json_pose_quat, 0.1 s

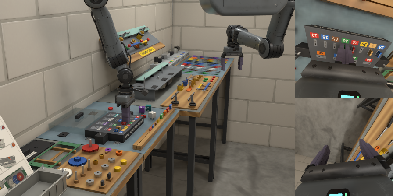R 504 -218 176, 0 0 -100, 0 100 0, 94. L 112 459 50, 0 0 -100, -86 51 0, 4. Base. Camera -1393 677 610, 94 -20 -29, -21 -98 0
{"right": {"position": [0.504, -0.218, 0.176], "rotation": [0.000, 0.000, -1.000, 0.000], "gripper": 0.094}, "left": {"position": [0.112, 0.459, 0.050], "rotation": [0.002, 0.493, -0.870, 0.002], "gripper": 0.004}, "base": [0.000, 0.000, 0.000]}

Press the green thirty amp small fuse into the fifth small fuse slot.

{"left": {"position": [0.112, 0.459, 0.052], "rotation": [0.001, 0.493, -0.870, 0.001], "gripper": 0.017}}
